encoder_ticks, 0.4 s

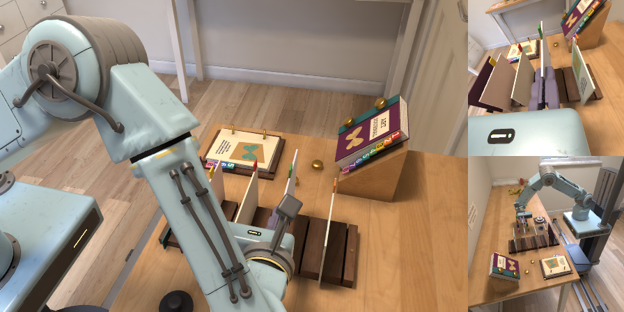R joints -17 53 -31 100 -38 -131 -101, 589 154 159, -1 99 -17, 100 1 0, 2. Torso joints 495. Base. Camera 653 -213 611, -26 70 -66, 95 29 -6
1857,2649,1696,3187,1621,555,896,2,495,0,0,2048

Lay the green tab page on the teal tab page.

1851,2517,1710,3234,1632,593,1021,0,494,0,0,2048
